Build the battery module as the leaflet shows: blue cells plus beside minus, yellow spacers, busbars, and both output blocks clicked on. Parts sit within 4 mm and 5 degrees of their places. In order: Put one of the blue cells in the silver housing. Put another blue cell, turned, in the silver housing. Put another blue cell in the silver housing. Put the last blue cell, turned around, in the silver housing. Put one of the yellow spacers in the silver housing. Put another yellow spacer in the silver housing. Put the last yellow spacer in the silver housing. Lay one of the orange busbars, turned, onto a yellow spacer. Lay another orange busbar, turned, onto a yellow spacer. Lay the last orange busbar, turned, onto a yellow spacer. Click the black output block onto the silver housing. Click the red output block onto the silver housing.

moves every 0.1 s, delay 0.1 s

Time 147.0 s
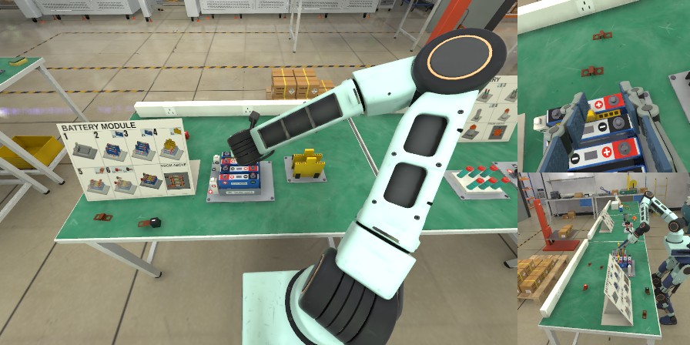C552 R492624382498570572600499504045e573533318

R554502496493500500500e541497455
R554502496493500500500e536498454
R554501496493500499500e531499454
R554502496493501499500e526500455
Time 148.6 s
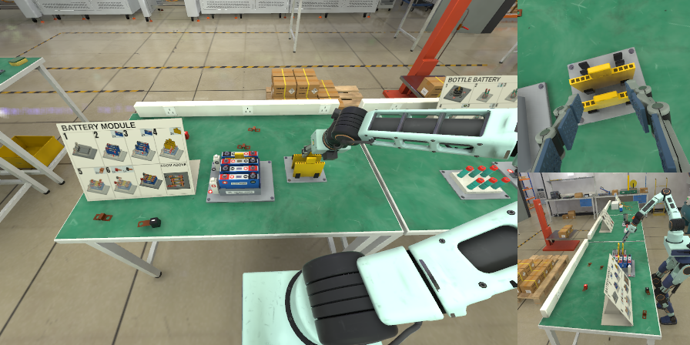C552 R546630378499585553600500503060e599535279

R500506501
R499511502
R499514503
R500516503
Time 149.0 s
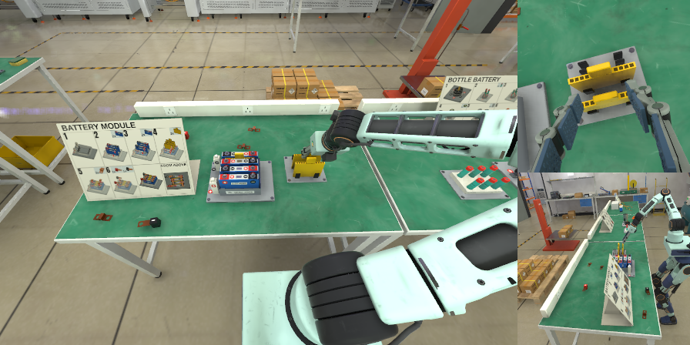C552 R546632378499585553600500503060e599536281

R500515504
R500512503
R500507501
R500503500
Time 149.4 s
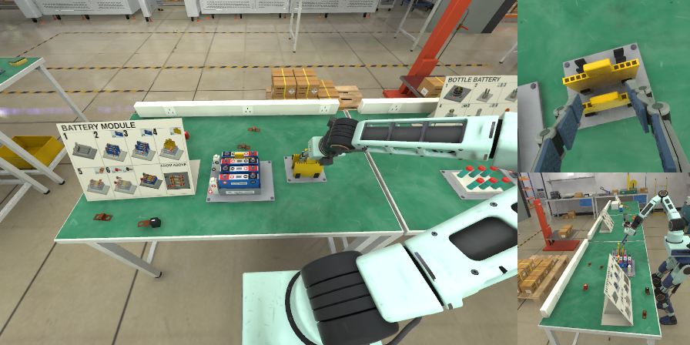C552 R546639380498585553600500503060e601540286

R500501500
hold
R500500500500500500466
hold
